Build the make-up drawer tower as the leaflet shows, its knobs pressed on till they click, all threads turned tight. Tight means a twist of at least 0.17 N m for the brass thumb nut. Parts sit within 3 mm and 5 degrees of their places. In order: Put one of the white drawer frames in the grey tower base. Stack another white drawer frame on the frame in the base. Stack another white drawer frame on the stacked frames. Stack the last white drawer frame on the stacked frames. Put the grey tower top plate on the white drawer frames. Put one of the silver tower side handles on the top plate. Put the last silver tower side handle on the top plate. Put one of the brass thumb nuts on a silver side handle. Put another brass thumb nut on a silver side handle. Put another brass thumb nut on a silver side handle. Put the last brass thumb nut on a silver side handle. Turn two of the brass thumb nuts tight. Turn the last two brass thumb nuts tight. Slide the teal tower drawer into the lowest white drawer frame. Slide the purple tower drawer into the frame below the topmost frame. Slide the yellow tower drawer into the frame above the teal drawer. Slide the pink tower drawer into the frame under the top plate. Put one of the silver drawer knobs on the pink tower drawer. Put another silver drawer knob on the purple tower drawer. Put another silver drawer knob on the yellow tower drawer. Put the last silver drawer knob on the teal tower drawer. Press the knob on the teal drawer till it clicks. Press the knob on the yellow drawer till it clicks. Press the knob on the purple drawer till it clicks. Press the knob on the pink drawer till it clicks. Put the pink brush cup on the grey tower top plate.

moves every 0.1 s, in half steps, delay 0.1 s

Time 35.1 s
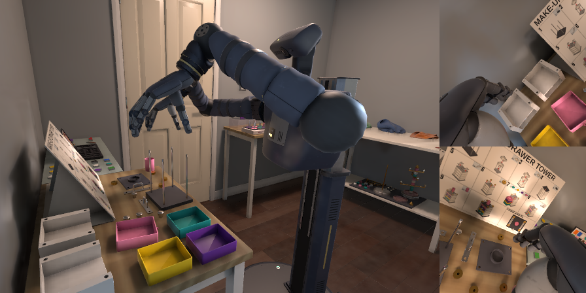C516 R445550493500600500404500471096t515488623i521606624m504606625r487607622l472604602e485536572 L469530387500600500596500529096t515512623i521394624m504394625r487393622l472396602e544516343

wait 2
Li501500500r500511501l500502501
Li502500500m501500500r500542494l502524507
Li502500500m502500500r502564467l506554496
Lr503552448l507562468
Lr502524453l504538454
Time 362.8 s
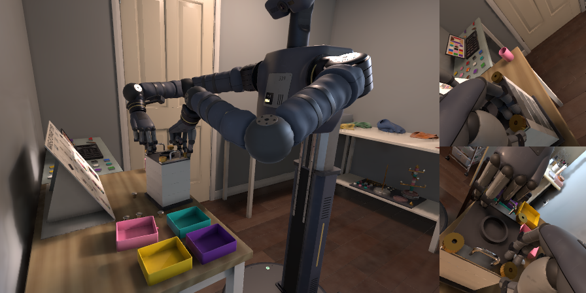C516 R438564462501600500556499417023t515528623i524567625m506566624r490540565l479539559e462511547 L473563453500600500556500417024t515472623i523433625m506433624r490460565l479461559e525528365

Rt501514496m500493498l501500497 Lt501485496i499507499m500506498l501500497
Rt501511497m500495499r500500497l501500497 Lt501487497i499504499m500503499r500500497l501499497
Rt501516495i499495499m499493498r500500497l501501498 Lt502484495i499506498m500504499r500500497l500500498
R501500498500514500500m499493497l500500498 L499500502500514500500l500500498
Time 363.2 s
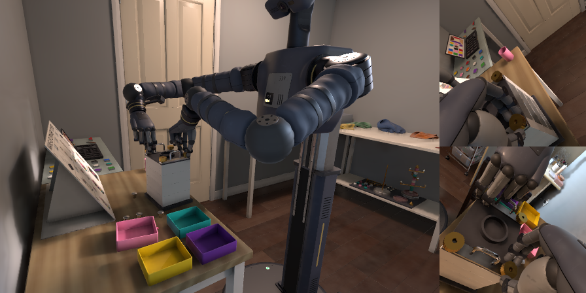C516 R438564462500600500556500417018t516531623i523564624m507564624r490540562l479539556e462511547 L473564453500600500556500417018t515469623i523435625m506437623r490460562l479461556e526528364

R501500498500538500500t501518494i500493498m499490497r500500497l500500498 L500500503500538500500t502482494i499508498m500506498r500500497l500500498
R502500501500558500500t502519494l500500498e519486546 L499500504500558500500i499509498l500499498
R500500500500566500500r500501497l500501498 L499500504500566500500r500499498l500499498
R500500500500566500500t505519494l500501498 L502500504500566500500t499483495m500504499r500499498l500499498
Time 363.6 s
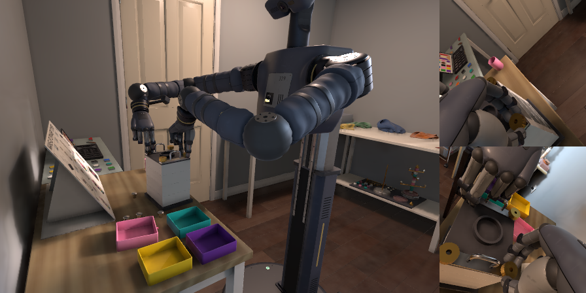C516 R438564462501600500534500406017t513531623i524562624m506563625r490540559l479540554e464510552 L473564453500600500535500406017t518469623i523435624m506438623r490460559l479460553e524527365

R498500499499564502500t507518494i498495499m500489496 L502500504501566498500t497483495
R498498499499550502500t509518494r500501499l500501499 L502498504501552498500
R501498498500526500500 L502498504500528500500t493483494r499499499l500499499
Rt510518494i498493498r499501499l500501499
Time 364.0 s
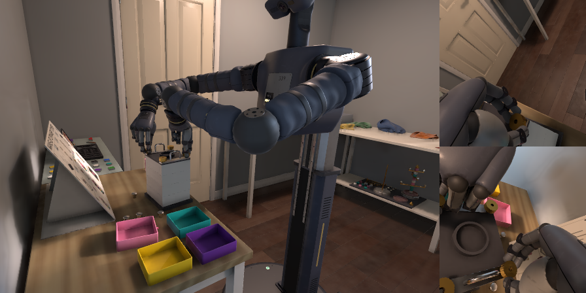C516 R438564462500600500492500400016t510532623i524563625m506563625r490541557l478541552e468508559 L473564453500600500492500400016t522468623i523435625m505439623r491459557l478459552e519526371

R503500500500502500500 Lt490483494i500510497r499498499
hold
Rt509519494r500502499
Rt505510498i499497499m500495498r500501500 Lt495491498i499505499m500501500
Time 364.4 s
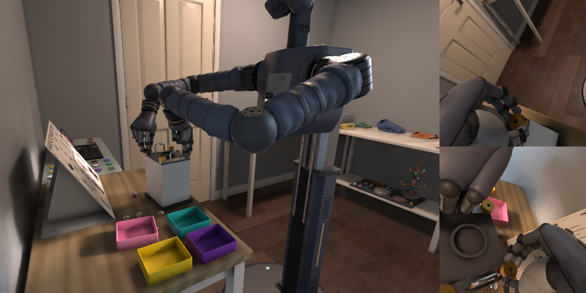C516 R438564462500600500488500401017t512531623i523563625m506563625r490542556l478542551e468507560 L473564453500600500489500401015t521468624i524435625m505439623r490458556l478458551e519526372

Rt499500500i501500500m500499500r500499500 Lt501500500i499500500m500501500r500501500
Rt499499500i500502500m500501500 Lt501501500i499498500m500499500
R500500500t500498500i500503500m500503500r500499500 Lt500502500i499497500m500497500
Rt501497500i499504500m500504500 Lt499502500i500496500m500496500
Ri500503500 Li500499500
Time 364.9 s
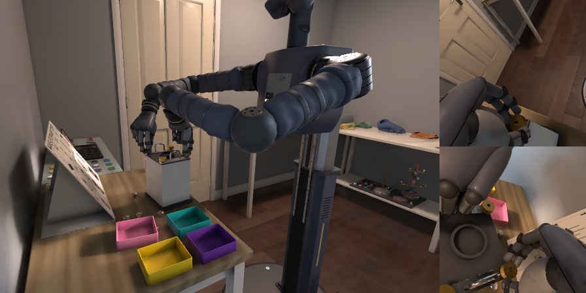C516 R438564462500600500488500401021t511529624i524564625m506565625r490541556l478542551e468507559 L473563453500600500488500401020t523470624i523433625m505438624r490458556l478458551e519526372

Rt501498500i500501500m500503500r500500501l500499501 Lt499501499
Rt502498500i500501500r500499502l501498503
R500500500500482500500i500501501r500499506l501498505 L500500500500482500500
R502500501500450500500i500502501r500499504l501499503 L500500500500448500500
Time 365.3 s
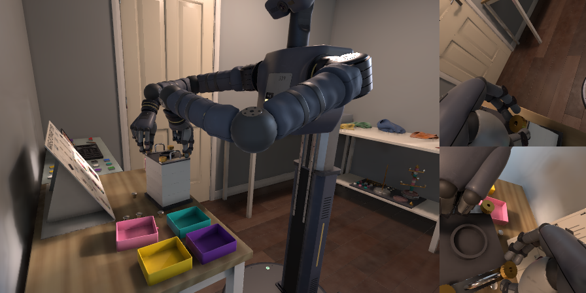C516 R438564462500600500489500401027t513526624i523567625m506569625r490541558l478540553e468507559 L473563454500600500489500401023t522472623i523432625m505435624r490459556l478458551e519526372

R500500500500422500500t501499500r500500503l500500502 L500502497500422500500t500499500
R498498499500410500500r500501504l500500502e473512445 L501500496500410500500
R501498498500416500500t501499501r500500504 L501498498502416501500
R500498500500450500500r500500504 L500498500502450501500t498502500m501498500r500501502l500501502
